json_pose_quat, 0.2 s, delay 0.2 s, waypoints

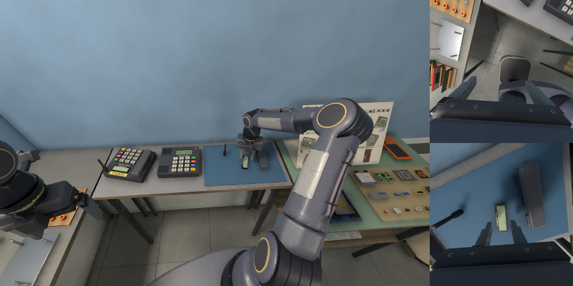R 493 -360 59, 0 0 -100, -55 -84 0, 40. L 300 231 290, 0 0 -100, 0 -100 0, 110. Base. Camera 47 -29 703, 65 -25 -72, -35 -94 0
{"right": {"position": [0.493, -0.360, 0.059], "rotation": [0.001, -0.958, 0.286, 0.000], "gripper": 0.040}, "left": {"position": [0.300, 0.231, 0.290], "rotation": [0.001, -1.000, 0.000, 0.001], "gripper": 0.110}, "base": [0.000, 0.000, 0.000]}

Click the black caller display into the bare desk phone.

{"right": {"position": [0.494, -0.360, 0.042], "rotation": [0.001, -0.957, 0.291, 0.001]}, "left": {"position": [0.300, 0.232, 0.289]}}
